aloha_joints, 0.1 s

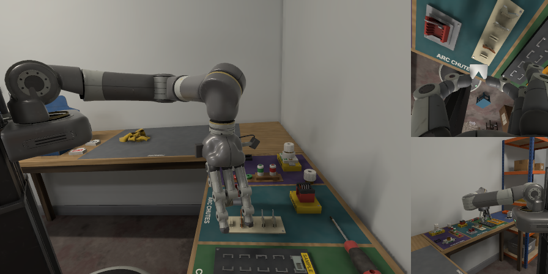R joints 0 99 -91 103 -45 -119 -134, 376 -414 91, -6 7 -100, -33 -94 -4, 27, tips 0 -28 158, 30 100 174, 0 22 160, -30 106 171. Torso joints 824. Base. Camera 71 -812 414, 54 78 -30, 80 -59 -8
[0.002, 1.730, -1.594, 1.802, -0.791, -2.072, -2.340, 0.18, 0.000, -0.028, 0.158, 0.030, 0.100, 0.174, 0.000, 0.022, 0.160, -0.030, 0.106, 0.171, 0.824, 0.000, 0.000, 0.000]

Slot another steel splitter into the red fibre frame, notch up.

[0.022, 1.676, -1.555, 1.740, -0.849, -2.085, -2.151, 0.08, 0.000, -0.024, 0.157, 0.030, 0.101, 0.173, 0.000, 0.018, 0.158, -0.030, 0.111, 0.168, 0.823, 0.000, 0.000, 0.000]
